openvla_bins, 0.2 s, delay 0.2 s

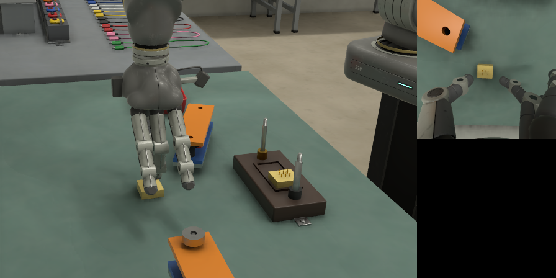R -101 32 1032, -4 91 42, 32 41 -86, 56, tips 0 -40 176, 30 125 157, 0 38 178, -30 125 157. Camera 552, 5 -90 -43

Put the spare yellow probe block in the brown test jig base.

128 128 128 128 128 128 94 128 128 128 128 128 128 128 128 128 128 128 128
